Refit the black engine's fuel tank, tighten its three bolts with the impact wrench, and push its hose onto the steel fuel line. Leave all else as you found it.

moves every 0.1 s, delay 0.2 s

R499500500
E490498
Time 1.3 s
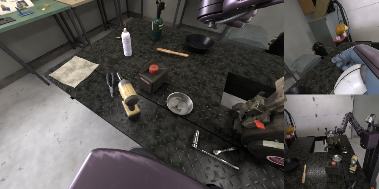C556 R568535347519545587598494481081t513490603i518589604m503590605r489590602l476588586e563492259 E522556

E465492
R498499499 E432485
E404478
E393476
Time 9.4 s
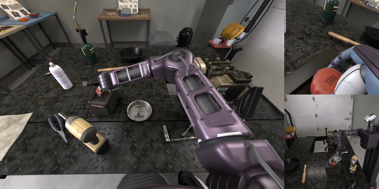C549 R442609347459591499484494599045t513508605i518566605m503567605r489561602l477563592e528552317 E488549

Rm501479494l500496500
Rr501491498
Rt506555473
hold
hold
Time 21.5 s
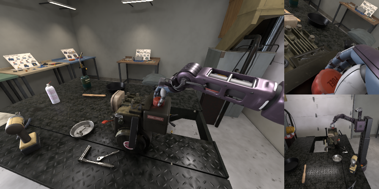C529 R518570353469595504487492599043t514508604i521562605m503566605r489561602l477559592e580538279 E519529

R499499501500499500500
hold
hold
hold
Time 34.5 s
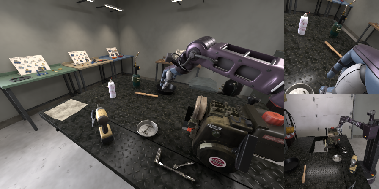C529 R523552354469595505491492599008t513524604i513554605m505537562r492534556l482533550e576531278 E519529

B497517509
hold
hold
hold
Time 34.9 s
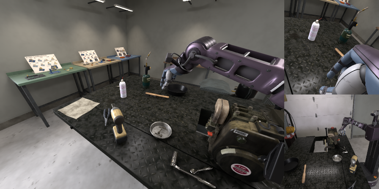C529 R523552355469595505491492599008t513524604i513554605m505537562r492534556l482533550e579531277 E519529

hold
hold
R497501500
R500509502500503500500
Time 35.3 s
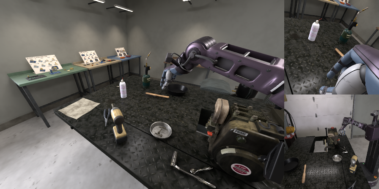C529 R523552355469595505491492599008t513524604i513554605m505537562r492534556l482533550e577531277 E519529

R504520504500507501500
R506535506500510502500
R507547507500511502500
R507556507500512503500
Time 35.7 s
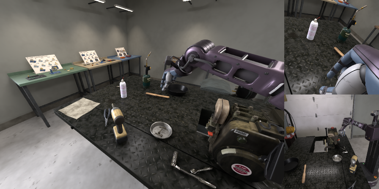C529 R524557356468595507497492600008t513524604i513554605m505537562r492534556l482533550e579534277 E519529

R506560506500512502500
R504561505500512502500
R503562505500511502500
R502562505499511502500
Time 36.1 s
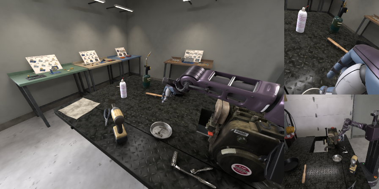C529 R526575359467594511511492599008t513524604i513554605m505537562r492534556l482533550e582540278 E519529

R502561506499512502500
R502561506499513502500
R502561506499513502500e491534511
R502561506499513502500e489535510
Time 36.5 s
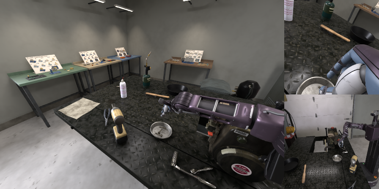C529 R528599361466593515526494596008t513524604i513554605m505537562r492534556l482533550e582551282 E519529

R502560507499514502500
R501556507499515502500
R501549506499515502500
R501537505499512502500
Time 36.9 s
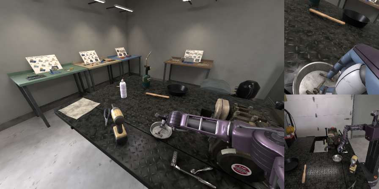C529 R529623364466592519542497591008t513524604i513554605m505537562r492534556l482533550e578565286 E519529

R501525503499509502500
R500513502
R500505500500502500500
hold
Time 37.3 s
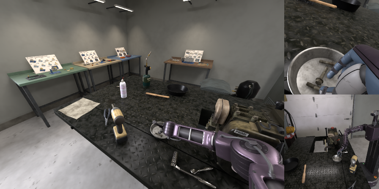C529 R530640366467591523557500582008t513524604i513554605m505537562r492534556l482533550e572577288 E519529

hold
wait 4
R500499500
hold
hold
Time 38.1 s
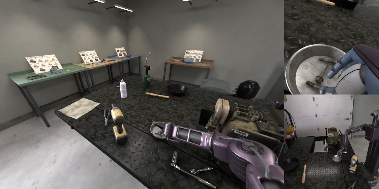C529 R530640367467591524558500581008t513524604i513554605m505537562r492534556l482533550e572577288 E519529

R499499499
hold
R498505500
R498515500500501500500
R498521500
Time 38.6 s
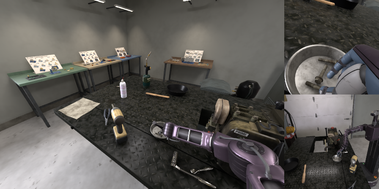C529 R531640367467591524558500581008t513524604i513554605m505537562r492534556l482533550e572577288 E519529

R499520500
R499513500
R499506499
hold
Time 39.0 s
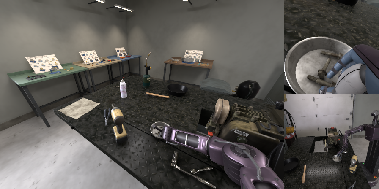C529 R530647367467591524559500581008t513524604i513554605m505537562r492534556l482533550e570581288 E519529

hold
Rt500504500i501496500
hold
Ri500496500
Rt499504500i500496500
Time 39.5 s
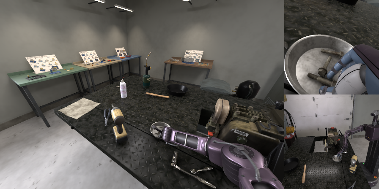C529 R530648367467591524559500581007t513525604i513553605m505537562r492534556l482533550e569582288 E519529

Rt499504500i500496500
Rt499504500i500496500
Rt499505500i500498500
Rt500504499i501496499r500500499l500500499
